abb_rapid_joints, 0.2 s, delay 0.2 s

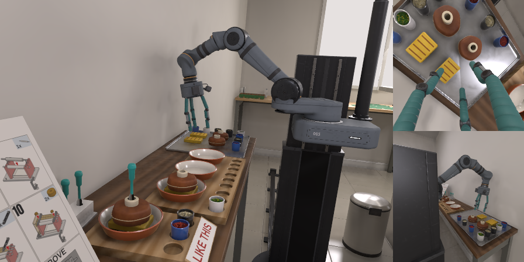R joints 69 32 43 78 -27 84 -125, 34 -515 85, 0 21 -98, -1 98 21, 78. Torso joints 748. Base. Camera 1304 -192 359, -94 -24 -22, -26 96 5
MoveAbsJ [69.0,31.8,42.6,78.5,-26.7,84.2,-124.7], vmax, fine, tool0;
g_MoveTo 77.9;
Set_torso [748.4];
Set_base [0.0,0.0,0.0];

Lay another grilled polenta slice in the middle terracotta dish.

MoveAbsJ [71.5,30.8,44.9,75.6,-27.3,84.6,-127.1], vmax, fine, tool0;
Set_base [0.0,-0.1,0.0];
